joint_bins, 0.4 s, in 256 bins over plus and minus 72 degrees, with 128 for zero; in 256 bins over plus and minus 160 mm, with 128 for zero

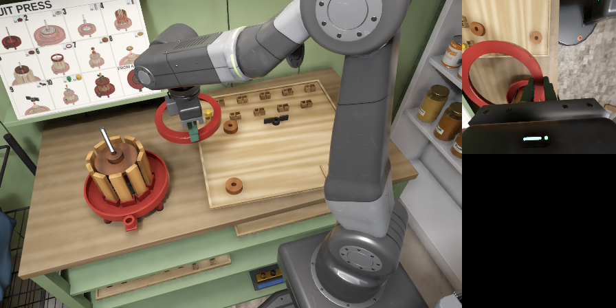R joints -46 22 90 0 68 -44, 408 262 277, 0 0 -100, -100 1 0, 18. Torso joints 544. Base. Camera -163 300 833, 64 -14 -75, -27 -96 -5

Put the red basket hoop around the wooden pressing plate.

114 138 98 127 147 143 0 128 128 128 128
